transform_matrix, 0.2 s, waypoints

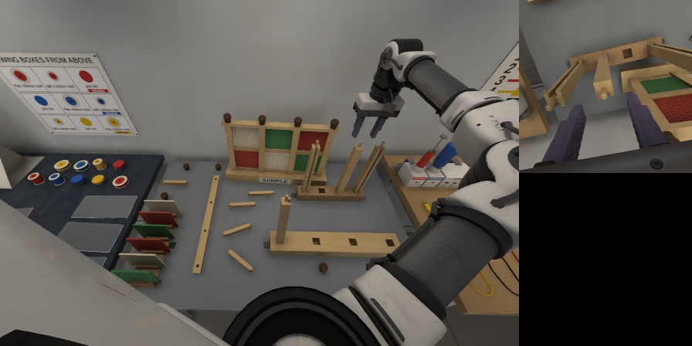R 860 -27 1050, 0 1 -100, -42 91 1, 46. Base. Head 26 48. Camera 241 35 1453, 60 29 -74, 44 -90 0
matrix: -0.908 -0.419 0.001 0.860 -0.419 0.908 0.008 -0.027 -0.004 0.007 -1.000 1.050; gripper: 0.046
base: 0.000 0.000 0.000
head: 0.453 0.837

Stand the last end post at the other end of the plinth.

matrix: -0.908 -0.420 0.002 0.858 -0.420 0.908 0.008 -0.028 -0.005 0.006 -1.000 1.043
